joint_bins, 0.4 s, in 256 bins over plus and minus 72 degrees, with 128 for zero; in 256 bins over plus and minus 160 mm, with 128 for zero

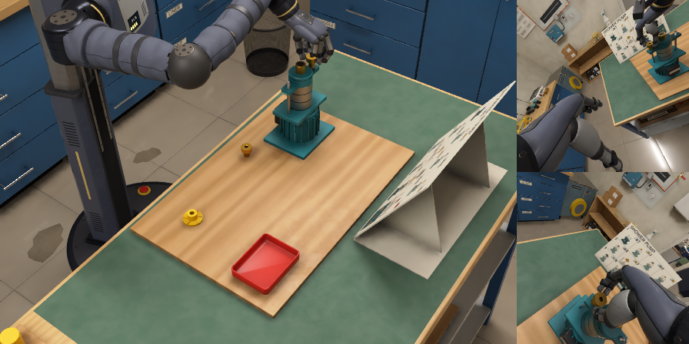R joints 94 16 -84 93 59 -88 76, 579 17 238, -1 1 -100, 100 1 -1, 29, tips 15 25 125, 23 69 125, 6 68 125, -10 40 63, -21 39 57. L joints 82 87 -45 130 93 -88 34, 392 327 331, 0 0 -100, -99 17 0, 96, tips 15 12 123, 21 -106 124, 4 -106 125, -13 -107 122, -28 -104 102. Torso joints 726. Base. Camera 908 -1399 1261, -23 68 -70, 96 29 -3

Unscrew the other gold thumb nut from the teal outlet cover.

143 101 108 94 152 97 199 77 128 128 128 128 128 128 128 128 128 128 128 130 128 128 129 129 127 128 128 128 127 128 255 128 128 128 128 128 128 128 128 128 128 128 128 128 128 128 126 128 128 128
